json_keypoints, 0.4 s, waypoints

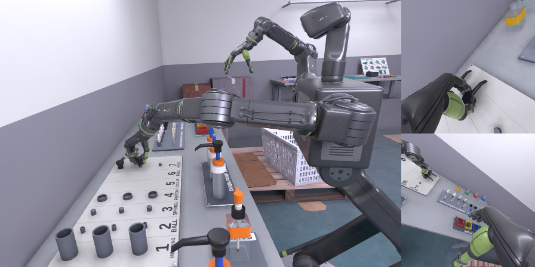R 329 -345 334, 0 0 -100, 100 0 0, 96, tips 15 -12 123, 21 106 124, 4 106 125, -13 107 122, -28 104 102. L 696 44 29, -1 0 -100, -100 8 1, 15, tips 15 -32 124, 24 -62 125, 7 -62 125, -10 -40 62, -21 -39 56. Base. Camera 281 833 413, 20 -93 -31, -98 -19 -4
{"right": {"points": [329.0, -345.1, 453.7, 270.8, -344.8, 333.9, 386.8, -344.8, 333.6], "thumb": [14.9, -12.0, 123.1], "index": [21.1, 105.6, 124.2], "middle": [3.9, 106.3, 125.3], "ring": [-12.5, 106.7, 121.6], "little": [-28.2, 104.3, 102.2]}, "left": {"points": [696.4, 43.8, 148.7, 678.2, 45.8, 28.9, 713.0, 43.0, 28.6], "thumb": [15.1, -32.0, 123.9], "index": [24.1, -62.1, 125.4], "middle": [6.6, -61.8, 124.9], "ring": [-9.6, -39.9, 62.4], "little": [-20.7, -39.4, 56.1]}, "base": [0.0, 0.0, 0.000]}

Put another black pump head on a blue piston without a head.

{"right": {"points": [328.9, -345.1, 453.7, 270.8, -344.9, 333.8, 386.8, -344.9, 333.6]}, "left": {"points": [646.2, 54.3, 196.0, 635.4, 56.2, 76.1, 655.3, 54.1, 76.0], "thumb": [17.1, -46.9, 119.4], "index": [22.3, -54.2, 123.3], "middle": [5.7, -54.6, 122.6], "ring": [-9.6, -40.4, 57.7], "little": [-20.7, -39.5, 53.5]}}
